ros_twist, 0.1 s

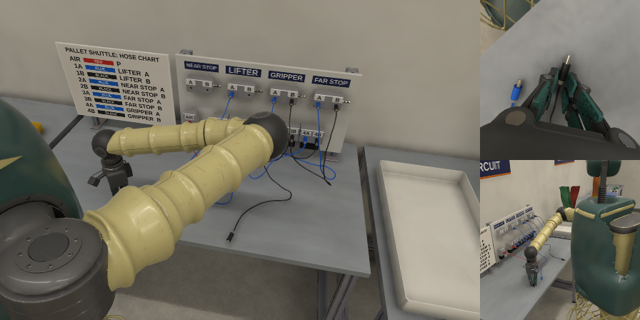R 432 218 799, 0 1 -100, 42 91 1, 18. Base. Camera 3 -553 1665, 63 43 -65, 59 -81 3

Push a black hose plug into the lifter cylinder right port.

twist: {linear: {x: 0.000, y: 0.000, z: 0.000}, angular: {x: 0.00, y: 0.00, z: 0.00}}
gripper: {position: 0.000}
cmd_vel: {linear: {x: 0.000, y: 0.000}, angular: {z: 0.00}}
